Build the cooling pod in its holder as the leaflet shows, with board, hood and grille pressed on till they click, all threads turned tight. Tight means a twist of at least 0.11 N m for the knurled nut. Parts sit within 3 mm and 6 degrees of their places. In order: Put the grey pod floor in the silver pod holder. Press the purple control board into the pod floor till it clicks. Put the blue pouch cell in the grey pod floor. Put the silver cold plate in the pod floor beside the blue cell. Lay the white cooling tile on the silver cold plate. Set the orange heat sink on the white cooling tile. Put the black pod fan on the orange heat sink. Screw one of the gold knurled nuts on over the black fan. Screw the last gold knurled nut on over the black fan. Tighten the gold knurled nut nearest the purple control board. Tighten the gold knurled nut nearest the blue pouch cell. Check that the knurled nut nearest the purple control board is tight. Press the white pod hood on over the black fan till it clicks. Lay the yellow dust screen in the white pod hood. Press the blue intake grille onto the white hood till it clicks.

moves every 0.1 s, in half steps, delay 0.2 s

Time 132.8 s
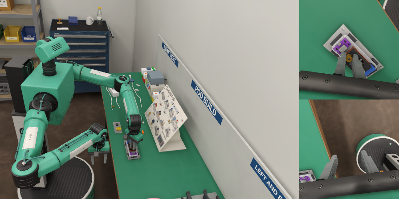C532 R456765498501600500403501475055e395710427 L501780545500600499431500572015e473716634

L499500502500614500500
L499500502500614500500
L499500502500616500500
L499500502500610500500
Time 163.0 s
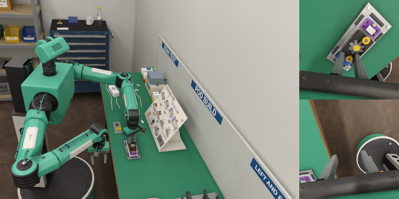C532 R456765498501600500403501475055e395710427 L498779558500600500434500425023e474716648

L499498502498386499500
L497498500498384499500
L498498503500384500500
L498498503500384500500
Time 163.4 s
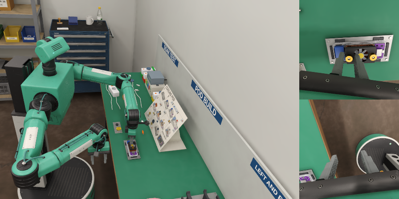C532 R456765498501600500403501475055e395710427 L499779558500600499511499401023e474718649

L499498502500384500500
L499498502500388500500
L499498502500410500500
L497498500500440500489
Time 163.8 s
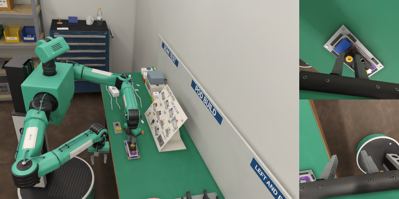C532 R456765498501600500403501475055e395710427 L498779558500600500582500443023e474720649

L497498500500488500500
L499498502500534500500
L498498503500576500500
L498498503500602500496
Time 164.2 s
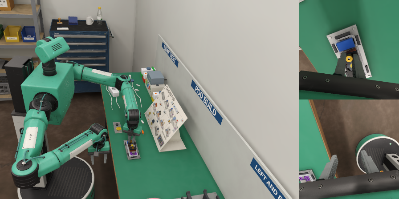C532 R456765498501600500403501475055e395710427 L498779558500600500595500469015e473721649

L498498503500614500500
L499498502500614500500
L499498502500614500500
L499498502500614500500
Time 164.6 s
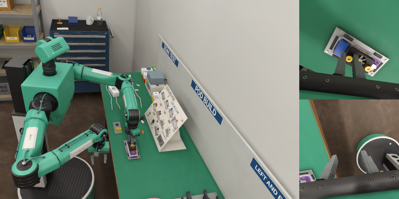C532 R456765498501600500403501475055e395710427 L498779558500600500549500413015e474719649

L498498503500616500500
L498498503500616500500
L498498503500616500500
L498498503500614500500
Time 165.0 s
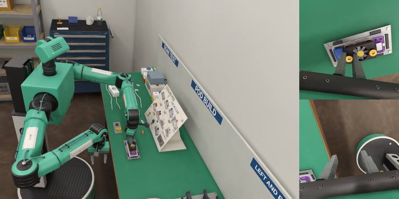C532 R456765498501600500403501475055e395710427 L498779558500600500468500405015e474718649

L498498503500614500500
L498500503500614500500
L498500503500614500500
L498500503502616501500
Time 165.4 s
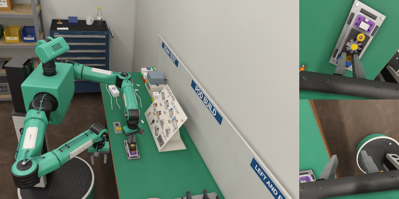C532 R456765498501600500403501475055e395710427 L498779558500600499408500460015e474716649

L498500503502616501500
L498500503500614500500
L498500503500614500500
L498500503500616500500
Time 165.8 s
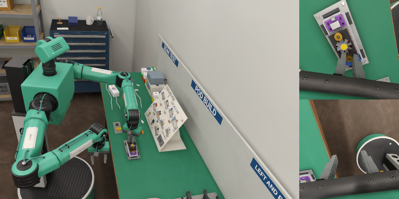C532 R456765498501600500403501475055e395710427 L498779558500600500409500542015e474715648

L498500503500616500500
L499500502502614501500
L499500502502616501500
L499500502500616500500
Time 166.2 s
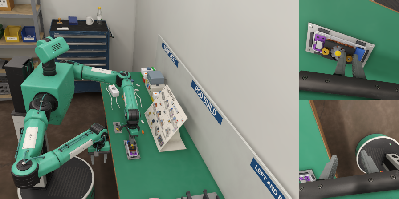C532 R456765498501600500403501475055e395710427 L498780558500600499470501595015e474714649

L499500502500614500500
L499500502500610500500
L499500502500590500500
L499500502500566500500
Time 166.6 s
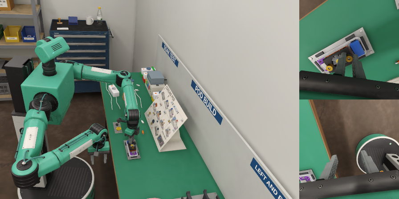C532 R456765498501600500403501475055e395710427 L498780558500600500551500586015e474713648

L499500502500536500500
hold
L499500502500502500500
hold
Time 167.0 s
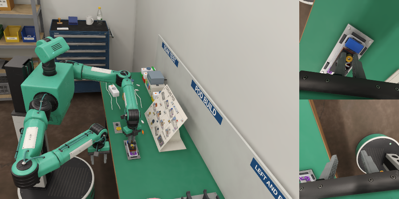C532 R456765498501600500403501475055e395710427 L498780558500600500581500559015e474713648

hold
L499500502500478500510
L499500502500452500508
L497500500500420500500
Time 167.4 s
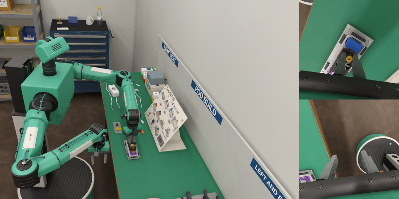C532 R456765498501600500403501475055e395710427 L498780558500600500580500559016e474713648

L497500500500396500500
L499500502501386498500
L500500503501382498500
L502500501500382497500
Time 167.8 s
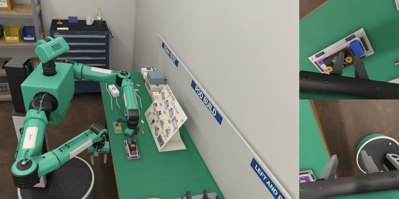C532 R456765498501600500403501475055e395710427 L498780558500600500532500595023e474713648

L502500501498384499500
L500500503498384499500
L499500502500384500500
L499500502501384498500
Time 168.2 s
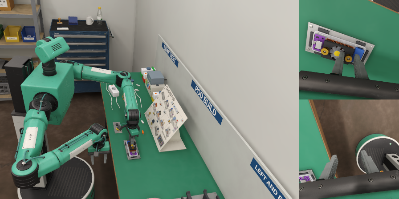C532 R456765498501600500403501475055e395710427 L498780558500600500450500587023e474714648

L499500502501384498500
L499500502500384500500
L500500503498386499500
L499500504501386498500
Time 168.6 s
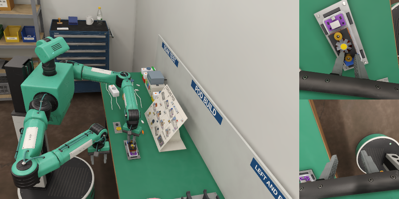C532 R456765498501600500403501475055e395710427 L498780558500600500402500520023e474715648

L498500503501386498500
L497500500500384500500
L500500500498386499500
L502500501500386497500
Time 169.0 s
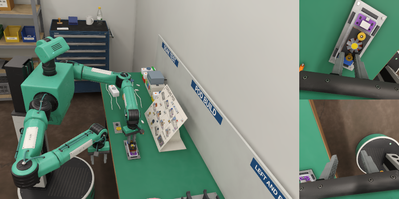C532 R456765498501600500403501475055e395710427 L498780558500600500420500440023e474716648

L500500503501382498500
L499500502500384500500
L499500502500384500500
L499500502501384498500
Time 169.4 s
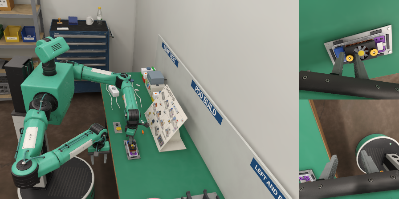C532 R456765498501600500403501475055e395710427 L498780558500600500490500400023e474718649

L500500503501384498500
L500500503500384497500
L500500503498388499500
L499500502500410500500
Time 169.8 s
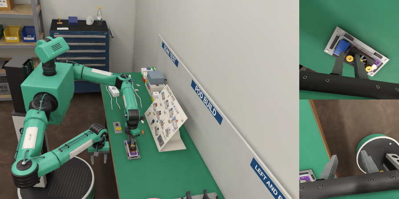C532 R456765498501600500403501475055e395710427 L498780558500600500568500427023e474720649

L499500502500440500489
L499500502500486500500
L499500502500534500500
L498500503500576500500
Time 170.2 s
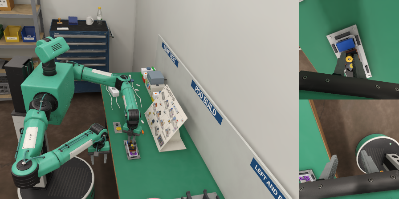C532 R456765498501600500403501475055e395710427 L498780558500600499597500474015e473721649

L496500502500604500500
L496500502502614501496
L497500500502616501500
L497500500500618500500
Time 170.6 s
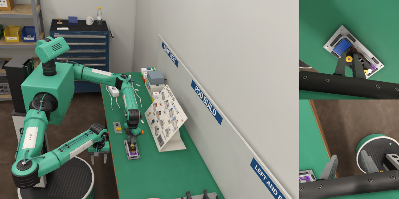C532 R456765498501600500403501475055e395710427 L498780558500600499567499426015e473720649

L496500502500616500500
L498500503500616500500
L498500503500616500500
L498500503500616500500
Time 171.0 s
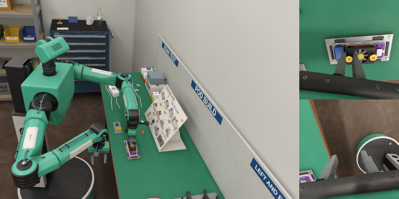C532 R456765498501600500403501475055e395710427 L498780558500600500489500401015e474718649

L498500503500616500500
L498500503500616500500
L498500503502616501500
L498500503503616500500
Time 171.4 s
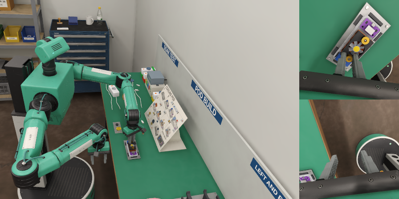C532 R456765498501600500403501475055e395710427 L498780558500600499419500442015e474717649

L499500504500614500500
L499500504500616500500
L499500504500616500500
L499500504502616501500
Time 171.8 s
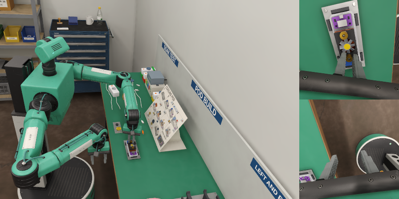C532 R456765498501600500403501475055e395710427 L498780558500600499402500522015e474715648

L499500504502616501500
L499500504501616498500
L499500504500616500500
L500500503500616500500
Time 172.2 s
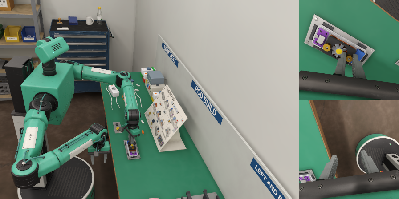C532 R456765498501600500403501475055e395710427 L498780558500600499451500587015e474714648

L500500503500616500500
L499500502501616498500
L499500502501610498500
L499500502502590501500
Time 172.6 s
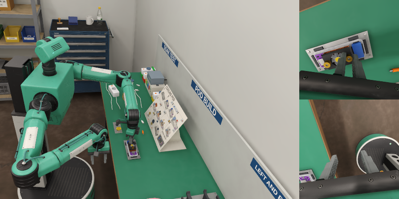C532 R456765498501600500403501475055e395710427 L498780558500600499533501594015e474713649

L499500502502566501500
L499500502500536500500
hold
hold
